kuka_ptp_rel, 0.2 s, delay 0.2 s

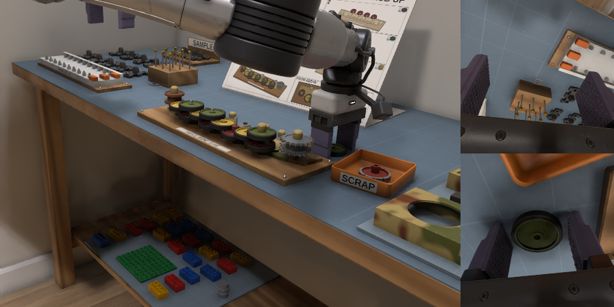R joints 57 70 -69 85 80 -79 -64, 495 -529 13, 0 0 -100, -98 20 0, 61. L joints 88 21 -84 108 90 -96 87, 448 18 180, 0 0 -100, 0 100 0, 94. Torso joints 353. Base. Camera -296 -889 323, 74 56 -37, 61 -79 4

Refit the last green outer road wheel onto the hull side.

R: GRIP(41.0)
